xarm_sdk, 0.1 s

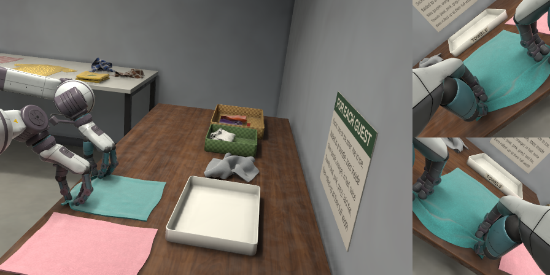R 740 -86 823, 0 0 -100, 100 8 0, 10, tips 21 41 154, 30 71 155, 6 72 155. L 743 94 823, 0 -1 -100, -99 12 0, 5, tips 21 -43 154, 30 -68 155, 6 -71 155. Base. Camera 1212 -1054 1402, -9 94 -33, 99 13 9
right.set_servo_cartesian([740.0, -86.2, 823.0, 179.9, 0.1, 94.8])
right.set_gripper_position(70)
right.move_thumb(21.3, 41.2, 153.9)
right.move_index(29.8, 70.6, 155.5)
right.move_middle(5.7, 72.1, 154.9)
left.set_servo_cartesian([743.0, 94.3, 822.7, 179.9, -0.6, -97.1])
left.set_gripper_position(39)
left.move_thumb(21.0, -43.5, 153.5)
left.move_index(29.8, -67.6, 155.1)
left.move_middle(5.9, -71.0, 154.6)
base.move(0.0, 0.0, 0.0)

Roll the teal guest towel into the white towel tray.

right.set_servo_cartesian([740.0, -86.6, 819.4, 180.2, 0.2, 94.8])
right.set_gripper_position(0)
right.move_thumb(21.3, 48.2, 152.9)
right.move_index(29.8, 62.6, 154.5)
right.move_middle(5.7, 66.1, 153.9)
left.set_servo_cartesian([743.3, 95.0, 819.4, 179.7, -0.5, -97.1])
left.set_gripper_position(4)
left.move_thumb(21.0, -49.5, 153.5)
left.move_index(29.8, -68.9, 154.5)
left.move_middle(5.9, -66.1, 154.6)
base.move(0.0, 0.1, 0.0)
